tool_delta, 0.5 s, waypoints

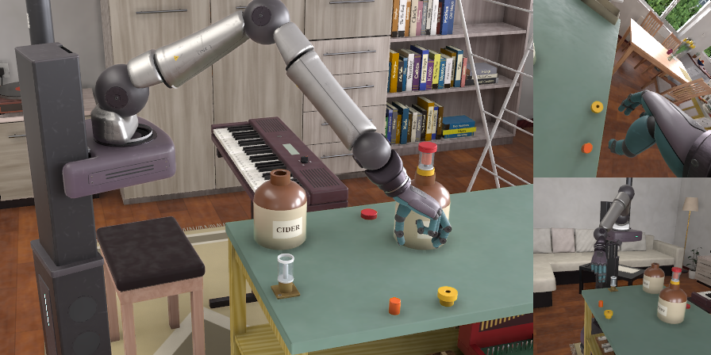R 324 745 1442, -1 100 1, 100 1 -3, 57, tips 15 11 124, 24 83 125, 6 83 125, -10 40 66, -21 39 60. Base. Camera 927, 0 38 92, 100 0 0

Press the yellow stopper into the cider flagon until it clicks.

R541584608499499519501t499499500i500500500m500500500r500500500l500500500 B500500500
